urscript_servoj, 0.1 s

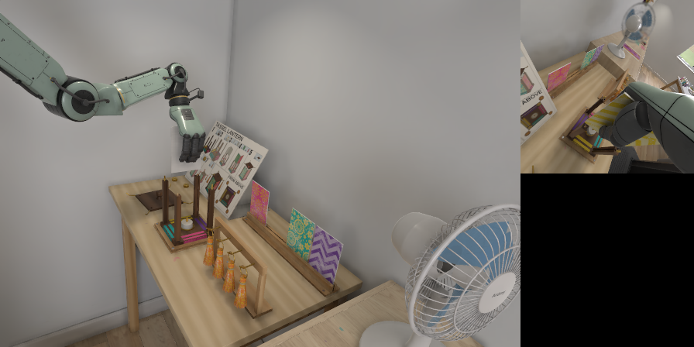R joints -31 39 63 -31 -111 102, 653 237 258, -2 11 -99, 18 -98 -11, 0, tips 20 45 148, 27 63 150, 5 63 149, -16 60 146. Torso joints 839. Base. Camera 346 -779 660, 45 80 -39, 89 -45 10
servoj([-0.5487, 0.6872, 1.0997, -0.5328, -1.9406, 1.7796])
rq_move(255)
set_thumb([0.020, 0.045, 0.148])
set_index([0.027, 0.063, 0.150])
set_middle([0.005, 0.063, 0.149])
set_ring([-0.016, 0.060, 0.146])
set_torso([0.839])
set_base([0.000, 0.000, 0.0000])

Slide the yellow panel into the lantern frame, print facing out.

servoj([-0.5417, 0.7090, 1.0452, -0.5253, -1.9132, 1.7887])
rq_move(254)
set_thumb([0.019, 0.053, 0.145])
set_index([0.027, 0.058, 0.148])
set_middle([0.005, 0.061, 0.149])
set_ring([-0.016, 0.059, 0.144])
set_base([-0.019, 0.000, 0.0001])
